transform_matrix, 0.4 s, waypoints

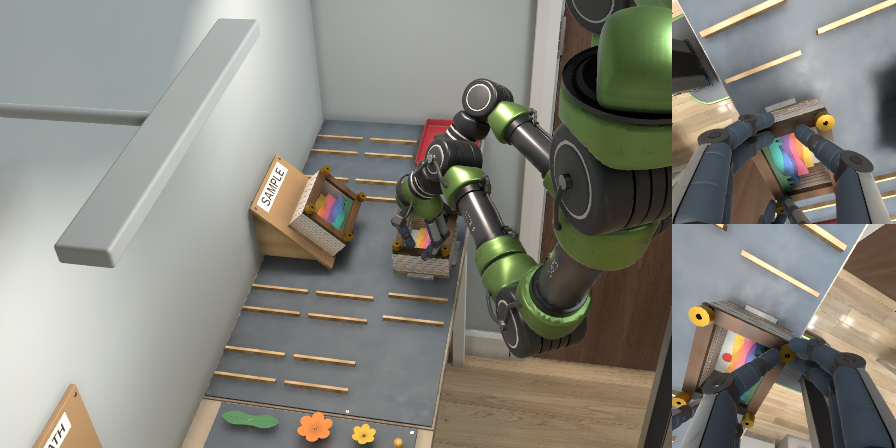R 332 -361 73, -1 0 -100, -84 -54 0, 7, tips 0 -12 144, 12 14 146, -12 11 146. L 376 -237 73, 0 -1 -100, 91 -41 1, 22, tips 0 20 146, 12 -19 147, -12 -18 147. Base. Camera 158 946 1128, 24 -74 -63, -97 -24 -8
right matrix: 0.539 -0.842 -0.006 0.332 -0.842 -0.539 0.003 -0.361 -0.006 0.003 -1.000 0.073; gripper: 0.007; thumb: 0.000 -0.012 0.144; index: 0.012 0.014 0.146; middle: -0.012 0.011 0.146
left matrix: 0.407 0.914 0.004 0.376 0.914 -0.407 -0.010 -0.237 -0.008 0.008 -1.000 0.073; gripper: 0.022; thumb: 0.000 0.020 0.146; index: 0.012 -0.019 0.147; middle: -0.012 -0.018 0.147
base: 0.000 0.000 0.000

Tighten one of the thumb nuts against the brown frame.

right matrix: 0.336 -0.942 0.000 0.333 -0.942 -0.336 0.008 -0.362 -0.008 -0.003 -1.000 0.074; gripper: 0.000; thumb: 0.000 -0.004 0.140; index: 0.012 0.007 0.144; middle: -0.012 0.003 0.143
left matrix: 0.407 0.914 0.002 0.374 0.914 -0.407 -0.001 -0.235 0.000 0.002 -1.000 0.067; middle: -0.012 -0.019 0.147
